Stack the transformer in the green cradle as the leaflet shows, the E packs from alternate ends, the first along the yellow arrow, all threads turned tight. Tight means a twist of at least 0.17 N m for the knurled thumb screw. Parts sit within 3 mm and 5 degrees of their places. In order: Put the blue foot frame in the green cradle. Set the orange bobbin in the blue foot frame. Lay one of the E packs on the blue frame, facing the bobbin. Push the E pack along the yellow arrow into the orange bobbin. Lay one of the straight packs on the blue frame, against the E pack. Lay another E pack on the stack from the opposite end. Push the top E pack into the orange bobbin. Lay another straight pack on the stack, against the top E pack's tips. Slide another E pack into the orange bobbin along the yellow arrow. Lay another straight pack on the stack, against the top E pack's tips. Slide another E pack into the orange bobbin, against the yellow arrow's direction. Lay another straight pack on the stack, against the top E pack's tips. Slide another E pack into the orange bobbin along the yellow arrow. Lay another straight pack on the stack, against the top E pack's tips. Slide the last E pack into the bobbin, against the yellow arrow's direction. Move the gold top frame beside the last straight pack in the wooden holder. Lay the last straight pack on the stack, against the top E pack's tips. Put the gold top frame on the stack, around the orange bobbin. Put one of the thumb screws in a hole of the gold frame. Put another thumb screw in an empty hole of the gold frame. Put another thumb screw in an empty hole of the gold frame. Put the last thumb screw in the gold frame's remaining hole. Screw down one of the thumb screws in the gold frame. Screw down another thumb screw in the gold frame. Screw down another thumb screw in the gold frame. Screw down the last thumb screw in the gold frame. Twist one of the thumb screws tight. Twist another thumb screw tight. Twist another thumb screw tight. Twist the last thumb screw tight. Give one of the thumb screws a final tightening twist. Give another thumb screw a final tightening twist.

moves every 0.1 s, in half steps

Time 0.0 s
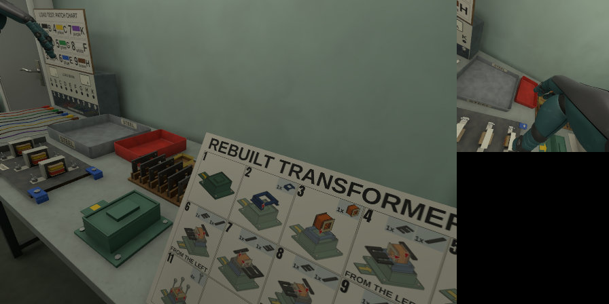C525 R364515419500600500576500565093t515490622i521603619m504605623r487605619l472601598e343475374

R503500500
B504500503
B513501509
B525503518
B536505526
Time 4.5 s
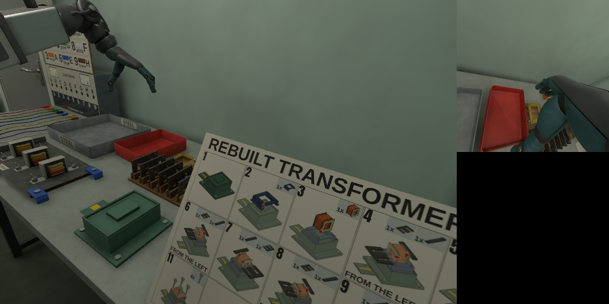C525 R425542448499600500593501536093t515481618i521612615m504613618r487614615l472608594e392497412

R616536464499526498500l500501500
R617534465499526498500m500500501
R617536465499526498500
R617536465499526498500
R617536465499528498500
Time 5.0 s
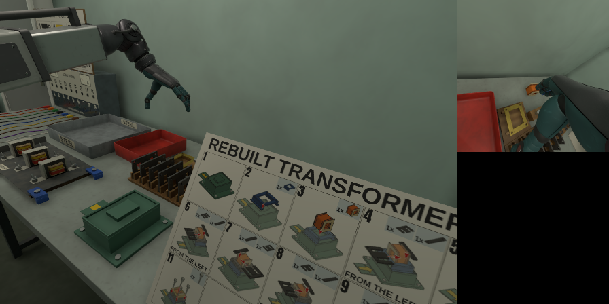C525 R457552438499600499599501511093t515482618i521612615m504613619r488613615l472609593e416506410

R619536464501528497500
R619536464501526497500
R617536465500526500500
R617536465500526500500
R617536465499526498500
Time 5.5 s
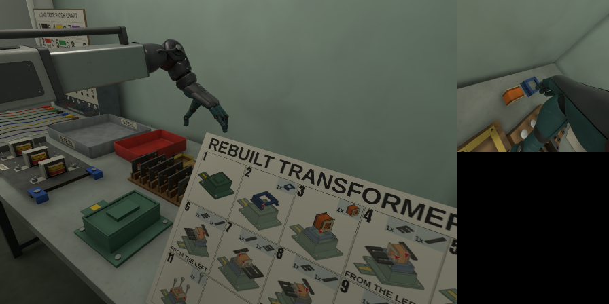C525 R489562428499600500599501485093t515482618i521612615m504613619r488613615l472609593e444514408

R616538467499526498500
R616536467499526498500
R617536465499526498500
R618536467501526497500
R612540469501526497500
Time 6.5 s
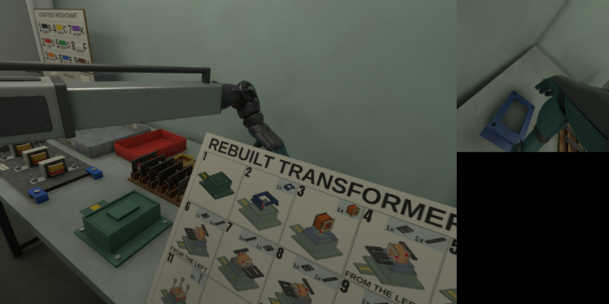C525 R538584413500600499585500447093t515482618i521612615m504613619r488613615l472609593e493533408

hold
R500498500
hold
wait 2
R499500503
hold
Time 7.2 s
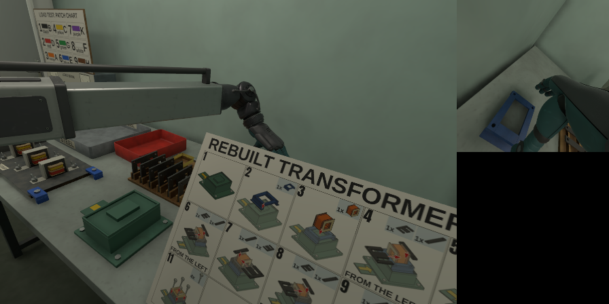C525 R538584413500600499585500447093t515482618i521612615m504613619r488613615l472609593e493534408

hold
R501504506
R500506512
R500508512
R500508512
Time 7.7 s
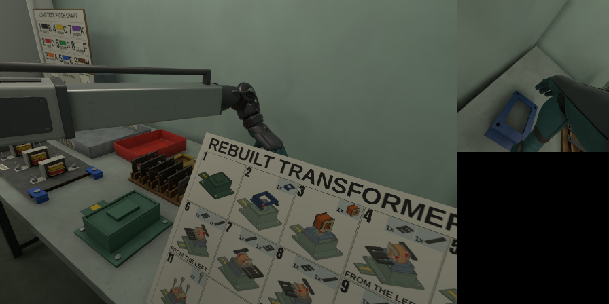C525 R538585415500600499585500447093t515482618i521612615m504613619r488613615l472609593e493535410

R500506507
R499502503
hold
hold
R500506500
R500514500503498501500
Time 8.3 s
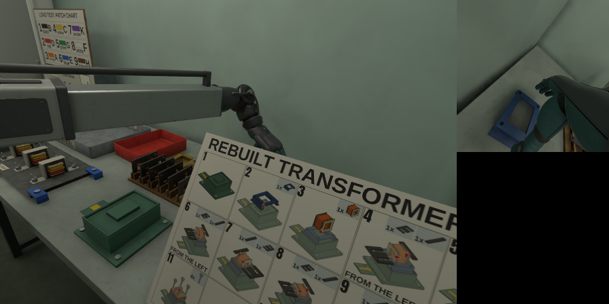C525 R538587416500600500585500447093t515482618i521612615m504613619r488613615l472609593e493536411

R500524500
R500530500
R502532499
R502530499
R500522500
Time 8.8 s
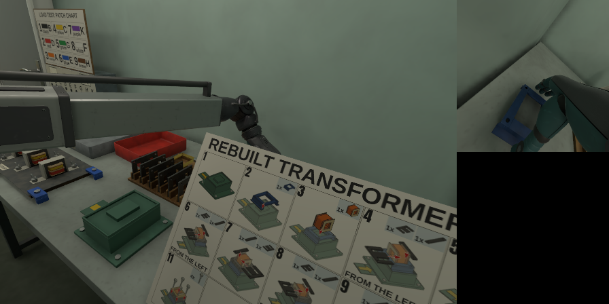C525 R538595416500600501585501448093t515482618i521612615m504613619r488613615l472609593e493543410

R500512500
R501504502
hold
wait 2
Rt500504502i500492504m500496502r500499501l500497502
Rt500507504i500489505m500492504r500495503l500494504
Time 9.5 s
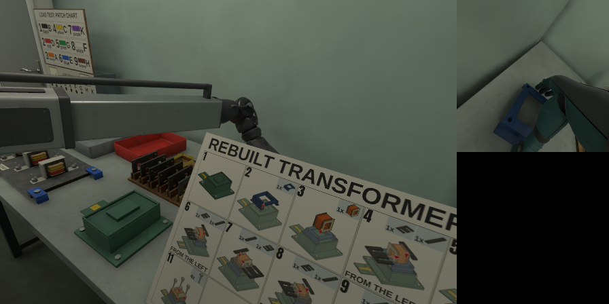C525 R538596416500600501585501448093t515483618i521611616m504612619r488613615l472608594e493544410

Rt500510504i500487505m500489504r500492505l500492505
Rt500510502i500489503m500489502r500490504l500492505
Rt500509501i500501500m500489501r500489502l500492505
Rt500496498m500495500r500489501
Rm500499500r500495500l500497501
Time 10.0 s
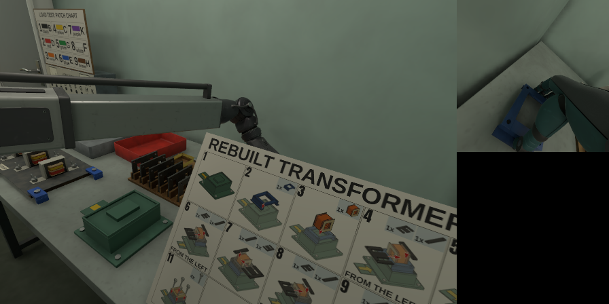C525 R538596416500600501585501448093t515491621i521603619m504599623r488599619l471597601e493544410

Rt500505501i500497501m500498500r500499500
Rt500518503i500491502m500495500r500498500
Rt501524503i500488503m500493500r500497501
R500498500m500492500r500495501
R500494500t500524503i500489503m500488501l501497501
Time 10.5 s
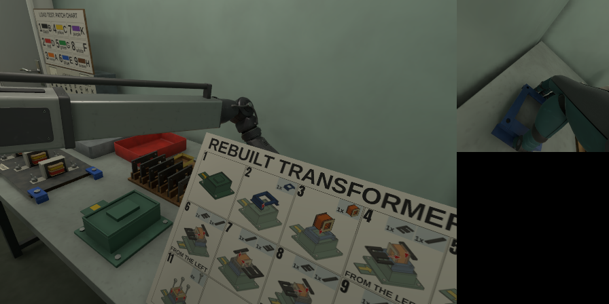C525 R538596416499600501585501448092t515492622i521600620m504598623r487598619l471596601e493544410

R498480497499496498500
R495462491499492498500
R491442482500484500500m501490500
R487422471501476502500
R478420457500470500500
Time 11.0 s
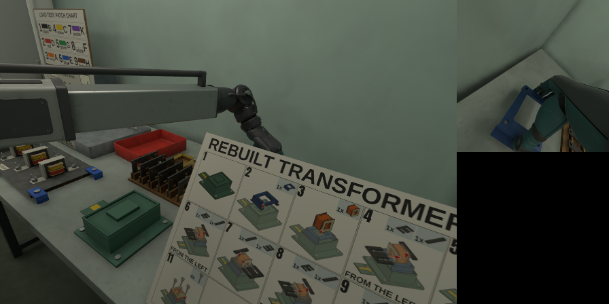C525 R536584412500600501591501459092t515491622i521599621m504596623r487597620l472593603e490533403

R471438445500466500500
R465462435500466500500
R460482424500468500500
R463494431500474500500t498526502i499492502m500491500
R475498452500482500500
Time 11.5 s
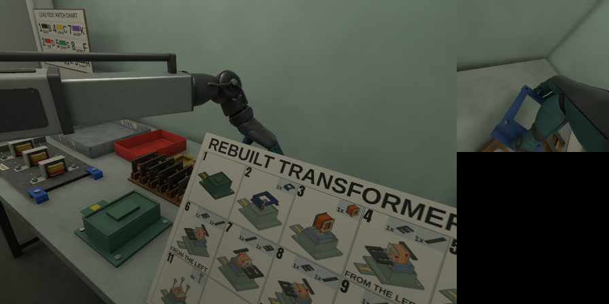C525 R526574394500600501599500488092t515491622i521599621m504596623r487597620l472593602e477525379

R487498475
R495500491499498503500
hold
R501498502
hold
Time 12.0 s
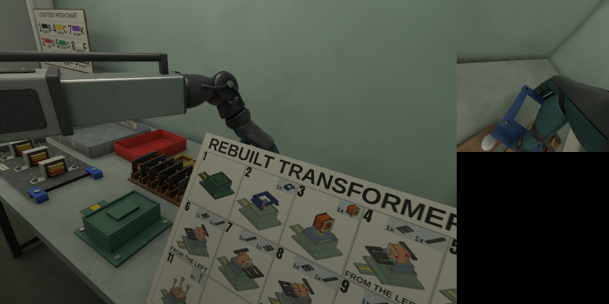C525 R524574391499600500600501492092t514491622i521599621m504596623r487597620l472593602e476525375

B499503500
B498512500
B496525500
B494537500
R495496503499500498500 B493545500
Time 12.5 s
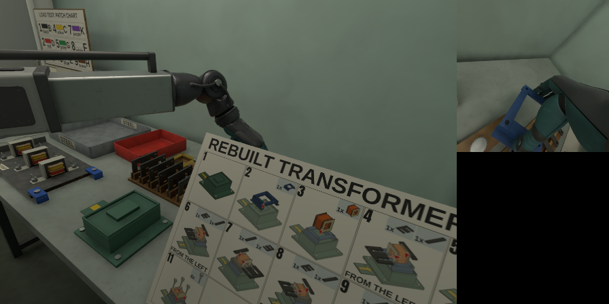C525 R515575394499600501600502492092t514491622i521599621m504596623r487597620l472593602e466525379

B492551500
B491554500
B492553500
B492549500
B493542500
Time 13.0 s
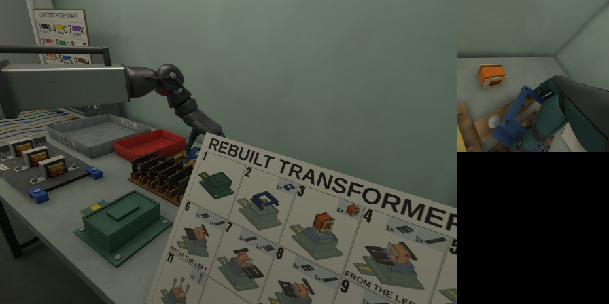C525 R488574406499600500600501492092t514491622i521599621m504596623r487597620l472593602e440525390

R502498499t500525502m501491500 B495532500
B497520500
hold
hold
hold
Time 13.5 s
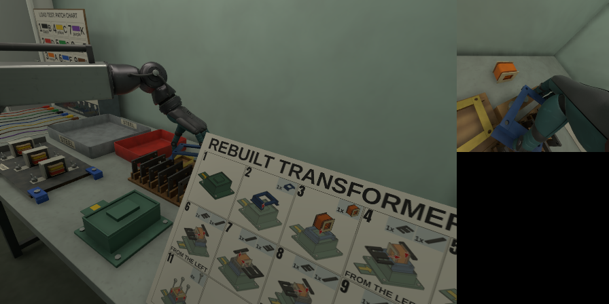C525 R480574409499600500600501492092t514491622i521599621m504596623r487597620l472593602e431525394

hold
R497498499
R493498488500494500500
R486498473500486500500
R473498448500472500500
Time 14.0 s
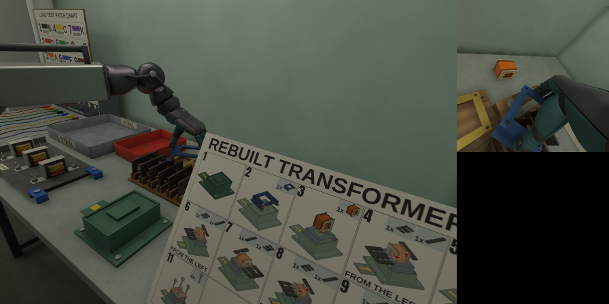C525 R478574407499600500600501497092t514491622i521599621m504596623r487597620l472593602e429525390

R461498425500462500500
R453498416500458500500
R452498414500456500500
R453498412500454500500
R453498412498454501500
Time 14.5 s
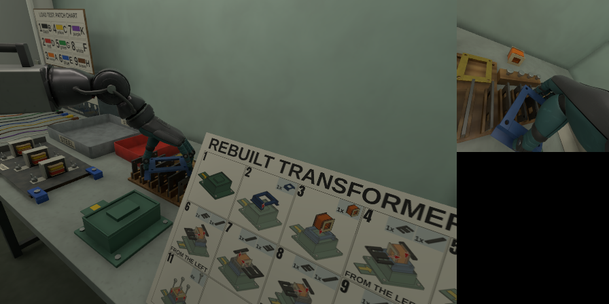C525 R466574384500600500593500537092t514491622i521599621m504596623r487597620l472593602e418526360

R454498413499454503500
R454498413499454503500
R453498412498454501500
R455502415498454501500
R460512428499458503500
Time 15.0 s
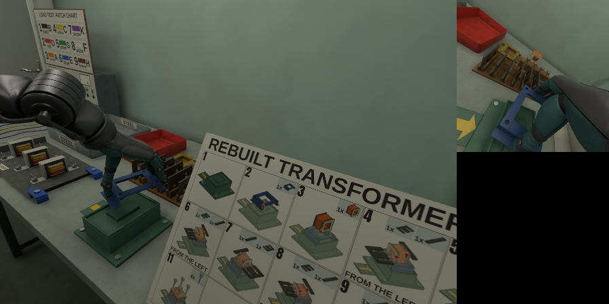C525 R453574359500600500568500574092t514491622i521599621m504596623r487597620l472593602e411526332

R470522443499464503500
R482524467499478503500
R494520487498490501500
R499510498498496501500
hold
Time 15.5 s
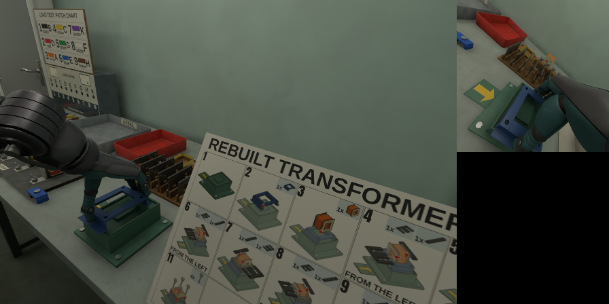C525 R448580350500600500553500585092t514491622i521599621m504596623r487597620l472593602e411530323

hold
R503500505499500503500
R505502509499498503500
R508506514500498504500
R509508515503498505500
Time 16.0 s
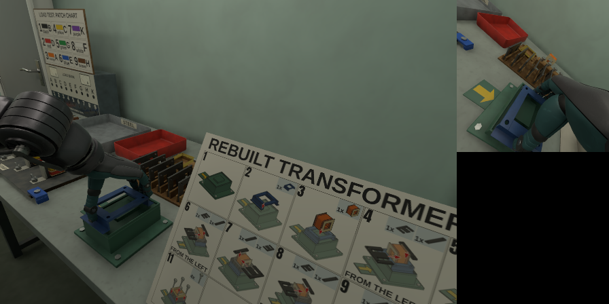C525 R449580352498600500552501586092t514491622i521599621m504596623r487597620l472593602e414530324

R507510512503498505500
R504512510
R501508506
R501508502
hold
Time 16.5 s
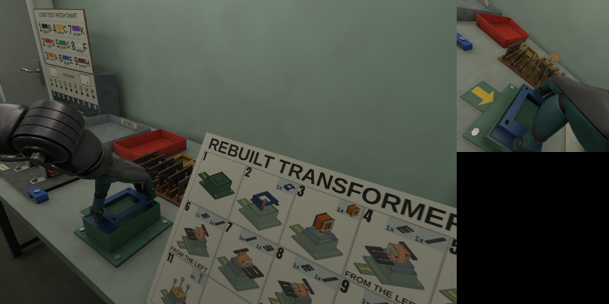C525 R450583354495600502551501586092t514491622i521599621m504597623r487597620l472593602e416533325

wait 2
R501502502t500512502i500496501m500495500r500498500
Rt500501500i500499500m500501500r500501500
Rt500499500i500501500l500501500
Rt500499500m500501500r500501500l500501499
Rt500499499i500501500m500501500r500501500l500502499
Rt500499499m500501500r500501500l500503498
Rt500496497i500504498m500505500r500504501l500506497
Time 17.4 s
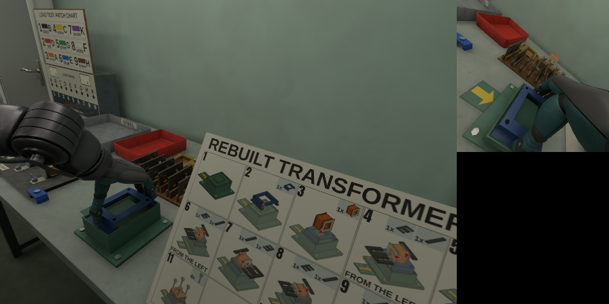C525 R450583353495600502551501586093t515489621i521601620m504599623r487599620l472594602e416533325

Rt499493496i500512494m500510498r500509498l500510494
Rt500494497i500510495m500511497r500511497l500510494
Rt500497499i500505497m500509497l499508495
Rt501500501i500499500
Rt501502501l500501499
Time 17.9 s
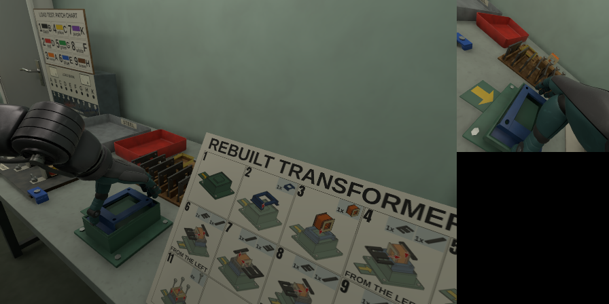C525 R450583353495600502551501586093t515482618i521610615m504611620r487610617l472607594e416533325

Rl500499501
Ri500499500
R499494503
R501486502
R505478509500502500500
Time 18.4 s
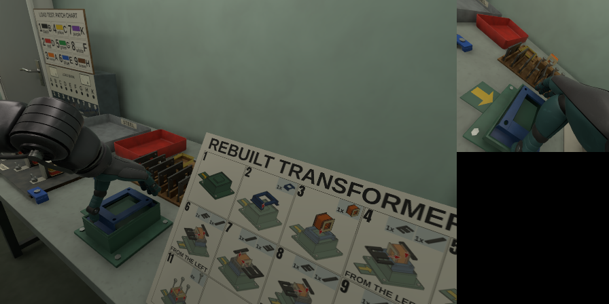C525 R450581354495600502551501586093t515484619i521609616m504611620r487611617l472606595e416532325

R513468518503508501500
R527468537504522500500
R547480565504540500500
R562492586506550501500
R569498596507556500500
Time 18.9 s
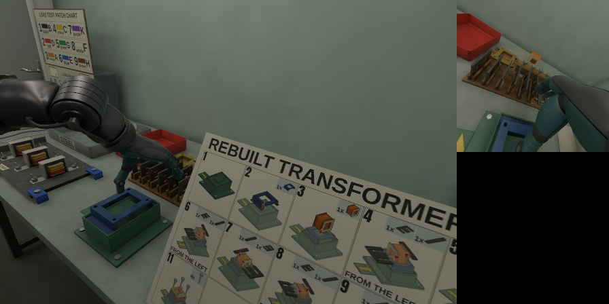C525 R461575370495600507576499565093t515484619i521609616m504611620r487611617l472606595e419527337

R571500600509558499500
R572500601509558499500
R572502601509558499500
R572502601509558499500
R571500604509558499500
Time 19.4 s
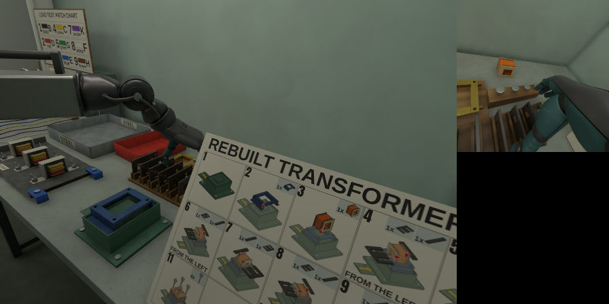C525 R481576397501599516599497515093t515484619i521609616m504611620r487611617l472606595e430528367

R571500604509560499500
R572500601509560499500
R572500601506558499500
R568504599506556499500
R564512592507556500500
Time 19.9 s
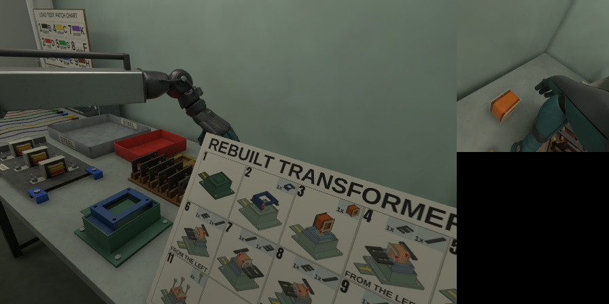C525 R500576425511597520591499460093t515484619i521609616m504611620r487611617l472606595e446529405

R551516572507546500500
R533518546504532500500
R516514523502518499500
R505508509
hold
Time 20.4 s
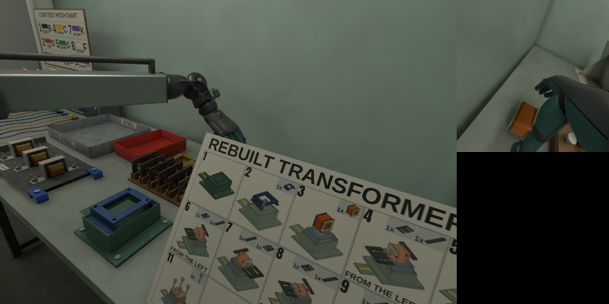C525 R507580434515597520581500441093t515484619i521609616m504611620r487611617l472606595e455532422

hold
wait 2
Rt500502501i501499501m501499500r500496501
Rt500504502i502497502m501497501r500468503l501483508
Rt500505503i502495503m502495502r502437488l504453506
Rt500505503m502495503r503431469l508434487
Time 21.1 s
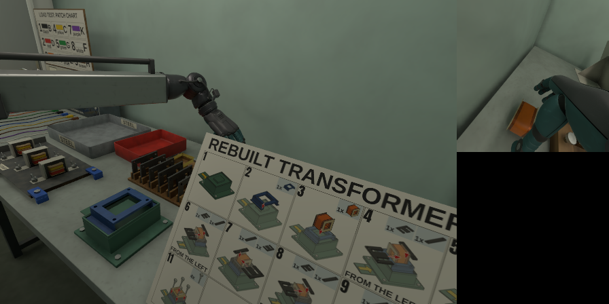C525 R507579434515597520581500441093t515487620i523606618m505608621r488581620l472589603e455532422

Rr503451459l509444470
Rl506470473
Rr501495490l503490483
Rr501499497l502499497
R501502502t500503500i500497501m500496500r500499497l502499495
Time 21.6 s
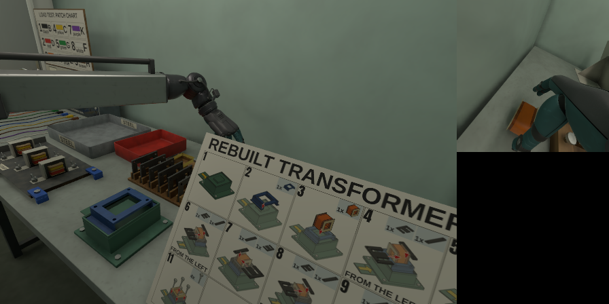C525 R507579434515597520581500441093t515490622i523604619m506605623r491532582l481533575e455532422

R501508502t500507500i500494502m500493500
R500518500t500510500i500491503m500490500
R500528500503500501500t500510500i500491503m500490500
R500534500t500503500i500497501m500495500r500500499
R500534500t500503500i500496501m500496500
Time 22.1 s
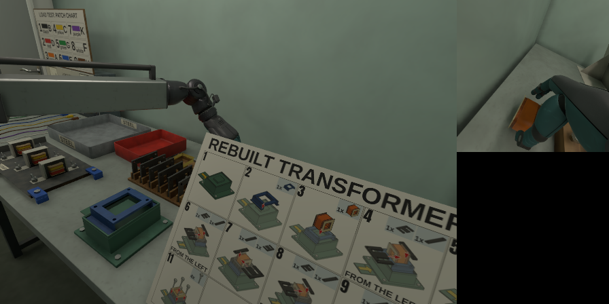C525 R507585434515597521581501441077t515501622i523594622m506594623r491531578l481533571e455537421

R500528500t500504500l501500499
R501516502t500499500i500499501m500499500l501500500
R501508502t499500500i500499500m500499500
Rt500500499
R500500500
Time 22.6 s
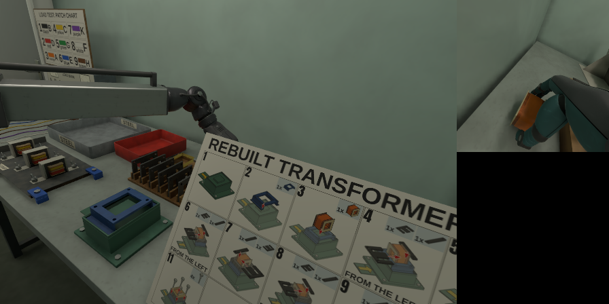C525 R507590434515597521581501441074t515502622i523592622m506592623r491531578l481532571e455541421

hold
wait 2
Ri500494501m500499500
Rt500504501i500490501m500495500
Rt500507501i500488501m500492500
Rt499510500i501500500m500489500
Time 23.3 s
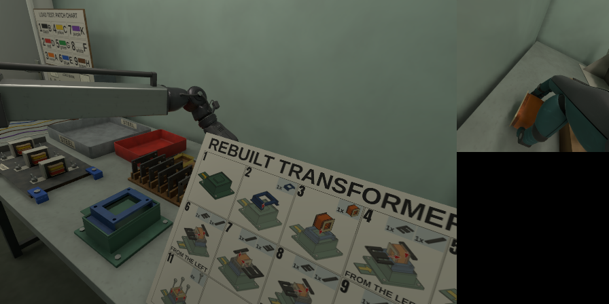C525 R507590434515597521581501441062t516507622i523583623m506586623r491531578l481532571e455541421

Rt499509500i500503500m500489500
Rt500496500m500488500
Rt500503500i500497500m500497499l501500500
R500500500t501517498i499489500m500491498r500499496l501499497
Rt502534493i499483499m500488496l502499496
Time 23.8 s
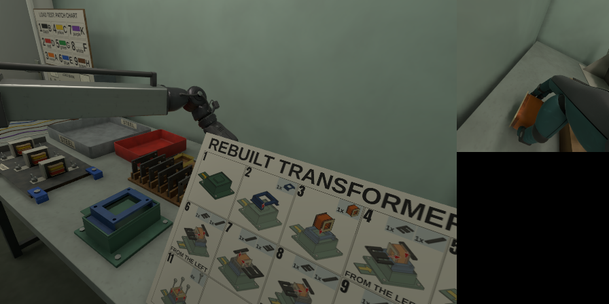C525 R507590434515597521581501441058t516509622i523582623m506581623r491531577l482532569e455541421

Rt502534493i499485499m499485496r500499496
Rt502535491i499483498m499480495r500499496l502500496
R500494500r500499496l502500496
R499488498500498500500r500499496
R496468493499492498500r500499496l501499496
